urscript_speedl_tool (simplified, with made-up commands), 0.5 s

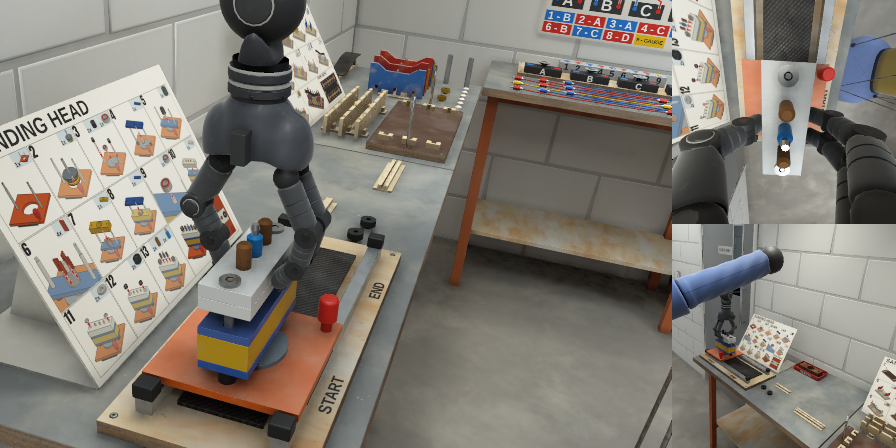R -53 349 608, 1 100 0, 96 -1 -28, 49, tips 0 -36 176, 15 36 178, -15 36 178. Base. Camera 521, 4 44 90, 99 -10 0

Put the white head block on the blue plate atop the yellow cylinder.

speedl(in_tool([0.000, 0.000, 0.041, 0.00, 0.00, 0.00]), a=5)
rq_move(197)
set_thumb([0.000, 0.000, 0.000])
set_index([0.000, 0.000, 0.000])
set_middle([0.000, 0.000, 0.000])
set_base([0.000, 0.000, 0.000])
